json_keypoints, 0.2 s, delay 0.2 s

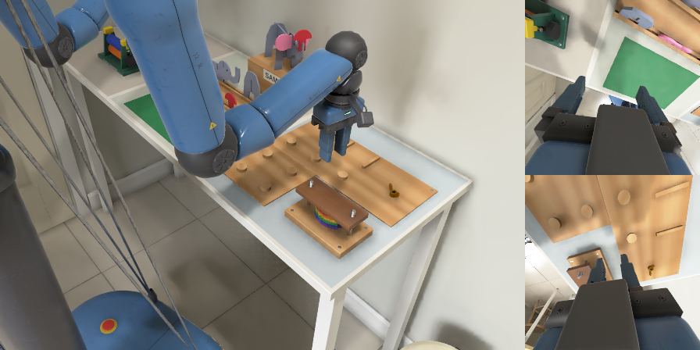R 453 -306 102, 0 -1 -100, 94 -34 0, 30. L 506 308 140, 0 0 -100, 0 -100 0, 94. Base. Camera -284 -645 709, 62 44 -65, 59 -81 1
{"right": {"points": [453.5, -305.4, 221.7, 429.3, -297.7, 101.7, 476.6, -314.8, 101.6]}, "left": {"points": [506.4, 307.5, 259.7, 506.4, 250.6, 139.6, 506.4, 364.6, 139.7]}, "base": [0.0, 0.0, 0.000]}

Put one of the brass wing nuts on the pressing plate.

{"right": {"points": [543.6, -254.7, 193.4, 521.3, -243.9, 73.3, 566.5, -266.0, 73.5]}, "left": {"points": [506.1, 307.8, 259.7, 506.1, 250.8, 139.7, 506.1, 364.8, 139.7]}, "base": [0.0, 0.1, 0.000]}
